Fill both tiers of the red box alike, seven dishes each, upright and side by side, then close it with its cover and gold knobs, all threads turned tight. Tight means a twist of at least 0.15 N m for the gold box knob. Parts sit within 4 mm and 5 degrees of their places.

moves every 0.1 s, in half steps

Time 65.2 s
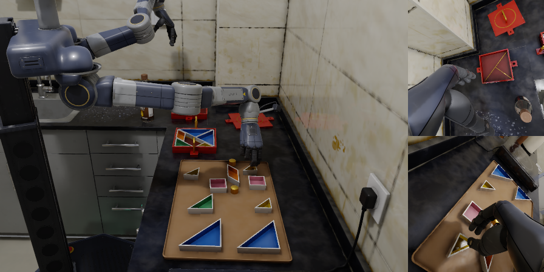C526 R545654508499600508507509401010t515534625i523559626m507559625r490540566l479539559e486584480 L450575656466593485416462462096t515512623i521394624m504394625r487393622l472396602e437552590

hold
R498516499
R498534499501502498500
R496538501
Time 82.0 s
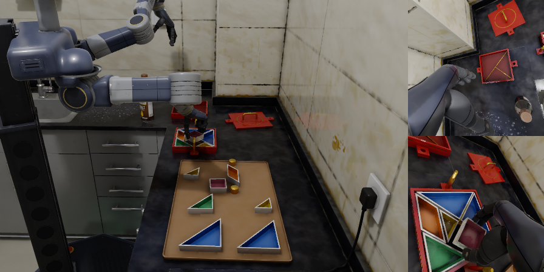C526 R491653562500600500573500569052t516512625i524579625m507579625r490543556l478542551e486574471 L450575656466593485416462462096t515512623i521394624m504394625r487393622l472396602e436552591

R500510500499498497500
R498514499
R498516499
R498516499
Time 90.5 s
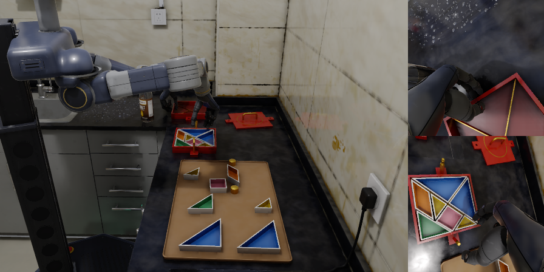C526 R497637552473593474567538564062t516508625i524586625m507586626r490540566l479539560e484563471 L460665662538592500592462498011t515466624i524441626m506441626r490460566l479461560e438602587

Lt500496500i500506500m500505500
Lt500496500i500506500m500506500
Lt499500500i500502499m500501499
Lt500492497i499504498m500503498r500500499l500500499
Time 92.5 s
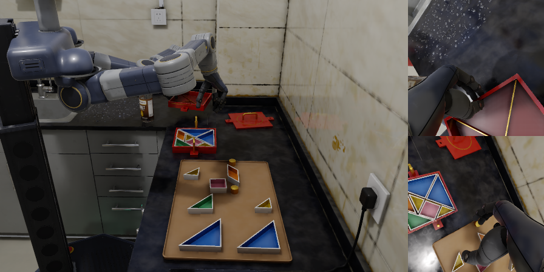C526 R504611535467593483582537544062t516508625i524586625m507586626r490540566l479539560e480560455 L462647660536593490589462475003t515463624i524445625m506445625r490458557l478458551e440594585

R516456459497514501500e499514485 L521466488501534498500e504488489
R508472475498508499500e500510494 L523470487501534498500e504488489
L526474486499532497500e503488491
L529478482499532497500e503492492
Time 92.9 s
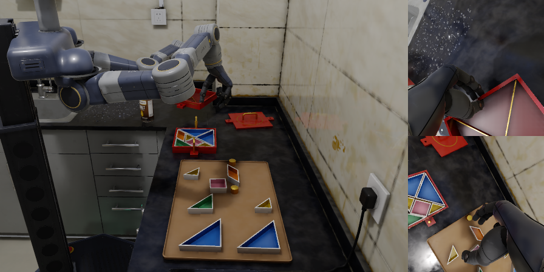C526 R507605529466593485585537538062t516508625i524586625m507586626r490540566l479539560e480562452 L468641657533593481580462453003t515463624i524445625m506444625r490458556l478458551e441592582

L532480479499534497500e503488491
L532484479501534498500
L532486479501532498500
L533488477499532497500
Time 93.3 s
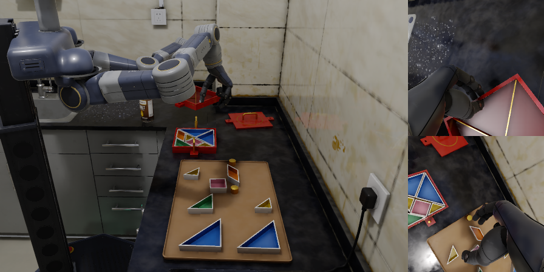C526 R507605529466593484584538538062t516508625i524586625m507586626r490540566l479539560e480562452 L475638652527593473565462434003t515463624i524445625m506445625r490458556l478458551e442590578

L533488477499534497500
L531488477498534499500
L531490477498532499500
L532494475499532497500
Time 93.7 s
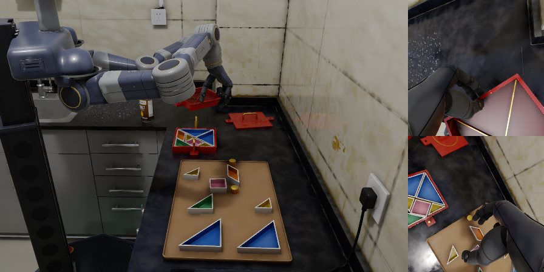C526 R507605529466593484584538538062t516508625i524586625m507586626r490540566l479539560e480562452 L482636647519592467547462420003t515463624i524445625m506445625r490458556l478458551e442589577

L530494474501532498500
L529494472501534498500e502492488
L529496472498534499500e501490492
L529496472498532499500e501496498
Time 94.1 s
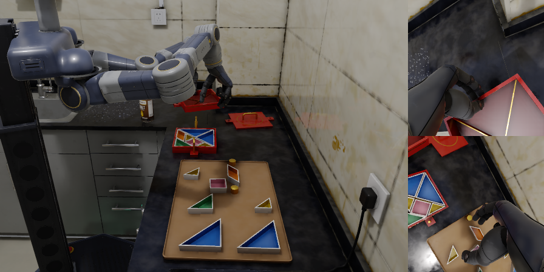C526 R507605529466593484584538538062t516508625i524586625m507586626r490540566l479539560e480562452 L489635641511592463525462411003t515463624i524445625m506445625r490458556l478458551e442588573

L527498471498532499500e498498493
L526498467498534499500e499494489
L524496466498534499500
L522496465498532499500
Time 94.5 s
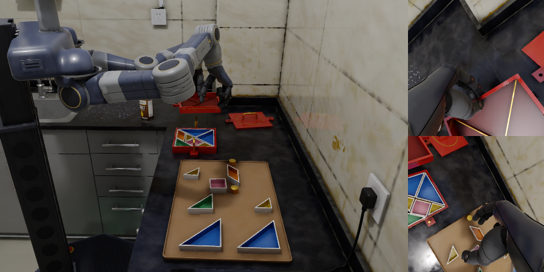C526 R507605529466593484584538538062t516508625i524586625m507586626r490540566l479539560e480562452 L495635634501592462501462408003t515463624i524445625m506445625r490458556l478458551e442588571

L522498465498532499500
L520498465499534497500
L517498463499534497500
L515498463498532499500
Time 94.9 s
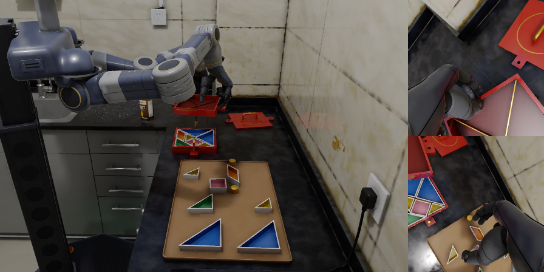C526 R507605529466593484584538538062t516508625i524586625m507586626r490540566l479539560e480562452 L500635626492592463478462410003t515463624i524445625m506444625r490458556l478458551e442588567

L515498461499532502500
L514498460500532500500e499496485
L512498460498534499500e498492482
L510496459498534499500t503480492i497510496r500499499
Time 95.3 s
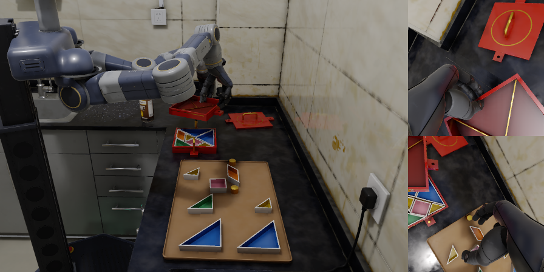C526 R507605529466593484584538538062t516508625i524586625m507586626r490540566l479539560e480562452 L503636617482592466456462419003t515463624i524445625m506445625r490458556l478458551e442588562

L508496458498532499500
L507496460498532499500
L505498460499532502500
L504498457499534502500
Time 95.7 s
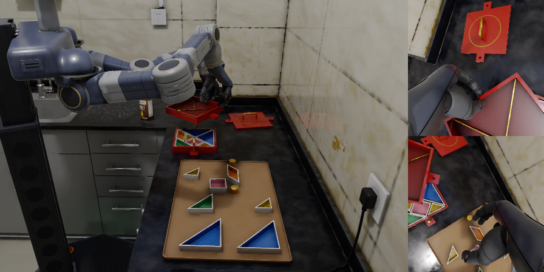C526 R507605529466593484584538538062t516508625i524586625m507586626r490540566l479539560e480562452 L505635608474592472437462432003t515463624i523445625m506445625r490457556l478458551e441588557

L502498456497534501500
L502498456498532499500
L502498458498532499500e494494481
L500498458499534502500e495494484
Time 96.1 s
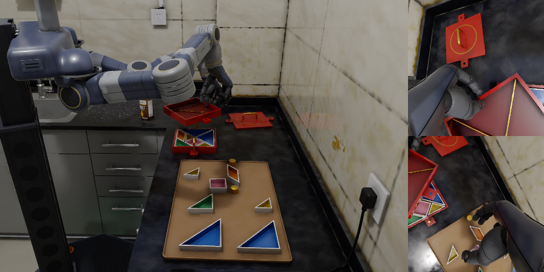C526 R507605529466593484584538538062t516508625i524586625m507586626r490540566l479539560e480562452 L506636599468592479422462450003t515463624i523445625m506445625r490457556l478458551e439588552

L500498458499534502500e493494483
L500500458497532501500
L500500458498532499500
L498504457500534500500
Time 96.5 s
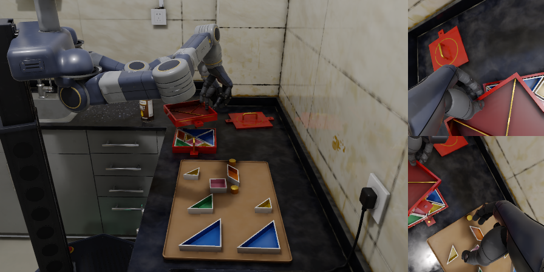C526 R507605529466593484584538538062t516508625i524586625m507586626r490540566l479539560e480562452 L506636590464592488412462471003t515463624i523445625m506445625r490457556l478458551e438587547

L497504459499534502500
L496506461499532502500
L496512463499530502500
L495514471499524502500
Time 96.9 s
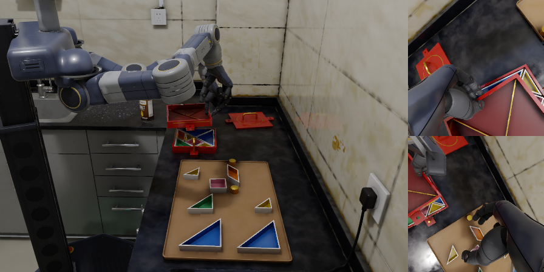C526 R507605529466593484584538538062t516508625i524586625m507586626r490540566l479539560e480562452 L506638581462592497408462494003t515463624i523445625m506445625r490457556l478458551e436589544

L496512486500518500500
L498506495498510499500
L496502499
L496498501499500502500
